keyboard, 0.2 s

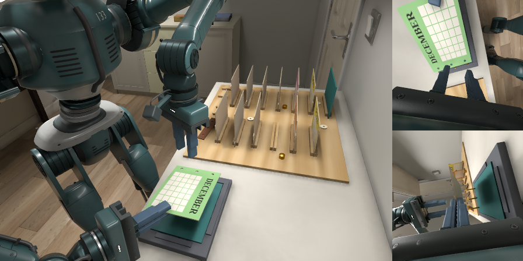R -88 421 350, 77 7 64, -1 100 -10, 2. L -43 369 478, -1 100 0, -65 0 76, 32. Base. Camera 521, -3 56 83, 100 6 0

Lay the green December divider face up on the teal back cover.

R> d1 f5 w8 x2
